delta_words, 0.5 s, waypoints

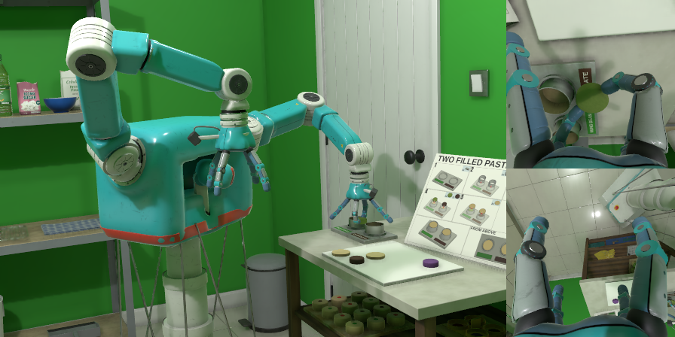R -45 228 1327, 0 100 0, 54 0 84, 126, tips 0 -73 123, 72 0 123, 0 72 123, -72 0 123. L 313 466 1916, 0 100 0, -45 0 -89, 36, tips 0 26 111, 94 0 111, 0 -23 111, -94 0 111. Base. Camera 531, -1 14 99, 100 5 0

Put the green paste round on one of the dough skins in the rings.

R right 0 tipaway 0 L right 10 down 1 away 110 tipaway 0 close 2t500499499i501500499m500501500r500500500 B500500500
